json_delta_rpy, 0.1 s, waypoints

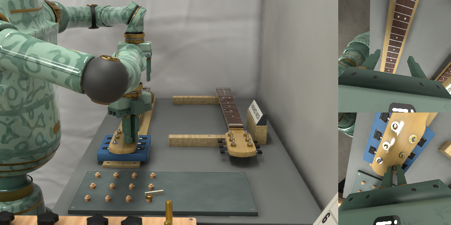R 364 -47 53, 0 0 -100, 74 67 0, 12. L 343 313 141, 0 0 -100, 100 0 0, 75. Base. Camera 502 -1183 469, -3 96 -29, 100 3 -1

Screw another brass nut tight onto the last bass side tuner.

{"right": {"position": {"x": -0.1, "y": -0.3, "z": -0.1}, "rotation": {"roll": 0.0, "pitch": 0.0, "yaw": -0.4}, "grip": 0.20}, "left": {"position": {"x": 0.4, "y": -0.2, "z": -0.9}, "rotation": {"roll": -0.5, "pitch": -0.2, "yaw": 0.2}}, "base": {"forward": 0.4, "left": 0.1, "turn_left": 0.0}}
